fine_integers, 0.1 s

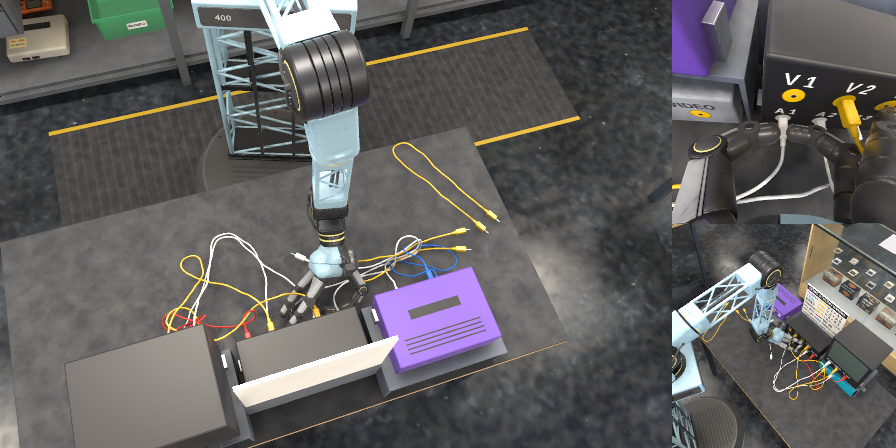R 731 219 39, 77 11 -63, 26 -95 16, 6, tips 0 -16 158, 30 122 160, 0 13 160, -30 126 155. Base. Camera 1095 138 1374, -41 5 -91, 0 100 6
73148,21880,3852,27679,4824,13483,593,0,-1648,15782,3034,12171,15963,0,1275,16012,-3034,12621,15512,0,0,0

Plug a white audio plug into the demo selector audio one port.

73127,21881,3961,27686,4827,13468,2640,0,-2748,15782,3034,11956,16089,0,2675,15912,-3034,12505,15712,-13,0,0
